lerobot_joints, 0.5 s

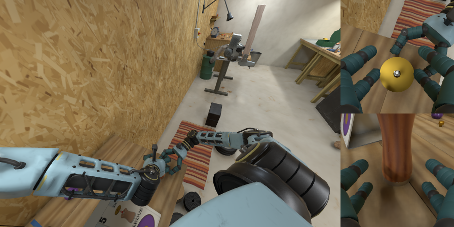R joints 10 58 -47 84 141 -67 -30, 340 -184 42, -6 96 -29, 100 7 0, 75, tips 19 -46 131, 19 45 131, -19 45 132, -19 -45 131. L joints 108 -11 -125 117 37 -54 -155, 344 -146 146, 49 -44 -75, -66 -75 1, 54, tips 19 35 131, 19 -35 131, -19 -31 131, -19 31 131. Torso joints 818. Base. Camera 120 -51 664, 59 -43 -68, -59 -81 0
{"right_j1.pos": 9.7, "right_j2.pos": 58.1, "right_j3.pos": -47.5, "right_j4.pos": 83.7, "right_j5.pos": 140.8, "right_j6.pos": -66.8, "right_j7.pos": -30.3, "right_grip.pos": 67, "right_thumb_x.pos": 18.6, "right_thumb_y.pos": -45.6, "right_thumb_z.pos": 131.3, "right_index_x.pos": 18.6, "right_index_y.pos": 45.1, "right_index_z.pos": 131.1, "right_middle_x.pos": -18.6, "right_middle_y.pos": 44.8, "right_middle_z.pos": 131.6, "right_ring_x.pos": -18.6, "right_ring_y.pos": -45.0, "right_ring_z.pos": 131.3, "left_j1.pos": 108.1, "left_j2.pos": -10.7, "left_j3.pos": -124.7, "left_j4.pos": 116.6, "left_j5.pos": 37.1, "left_j6.pos": -54.2, "left_j7.pos": -154.8, "left_grip.pos": 48, "left_thumb_x.pos": 18.9, "left_thumb_y.pos": 35.0, "left_thumb_z.pos": 131.3, "left_index_x.pos": 18.6, "left_index_y.pos": -34.8, "left_index_z.pos": 131.2, "left_middle_x.pos": -18.6, "left_middle_y.pos": -31.5, "left_middle_z.pos": 130.7, "left_ring_x.pos": -18.6, "left_ring_y.pos": 31.2, "left_ring_z.pos": 130.6, "t1.pos": 818.2, "forward.pos": 0.0, "left.pos": 0.0, "turn_left.pos": 0.0}

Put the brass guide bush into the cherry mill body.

{"right_j1.pos": 9.7, "right_j2.pos": 58.1, "right_j3.pos": -47.5, "right_j4.pos": 83.7, "right_j5.pos": 140.8, "right_j6.pos": -66.8, "right_j7.pos": -30.3, "right_grip.pos": 67, "right_thumb_x.pos": 18.6, "right_thumb_y.pos": -45.9, "right_thumb_z.pos": 131.2, "right_index_x.pos": 18.6, "right_index_y.pos": 45.0, "right_index_z.pos": 131.0, "right_middle_x.pos": -18.6, "right_middle_y.pos": 44.8, "right_middle_z.pos": 131.5, "right_ring_x.pos": -18.6, "right_ring_y.pos": -45.2, "right_ring_z.pos": 131.2, "left_j1.pos": 109.9, "left_j2.pos": -10.1, "left_j3.pos": -123.4, "left_j4.pos": 118.9, "left_j5.pos": 36.3, "left_j6.pos": -56.6, "left_j7.pos": -153.7, "left_grip.pos": 49, "left_thumb_x.pos": 18.9, "left_thumb_y.pos": 35.3, "left_thumb_z.pos": 131.3, "left_index_x.pos": 18.6, "left_index_y.pos": -35.5, "left_index_z.pos": 131.2, "left_middle_x.pos": -18.6, "left_middle_y.pos": -30.8, "left_middle_z.pos": 131.0, "left_ring_x.pos": -18.6, "left_ring_y.pos": 32.5, "left_ring_z.pos": 130.8, "t1.pos": 818.2, "forward.pos": 0.1, "left.pos": 0.0, "turn_left.pos": 0.0}
